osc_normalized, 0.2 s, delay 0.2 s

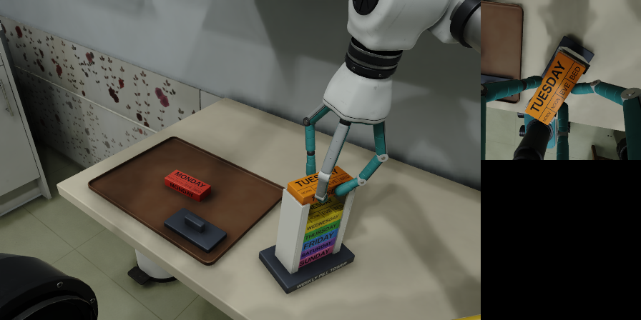R 517 -217 976, 6 11 -99, -50 -86 -13, 37, tips 0 -35 199, 15 13 197, -16 13 197. Camera 50 -319 1337, 72 39 -57, 50 -87 4

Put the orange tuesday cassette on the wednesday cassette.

[0.005, 0.001, -0.106, 0.000, 0.000, 0.000, 0.75, 0.000, 0.000, 0.000, 0.000, 0.000, 0.000, 0.000, 0.000, 0.000]
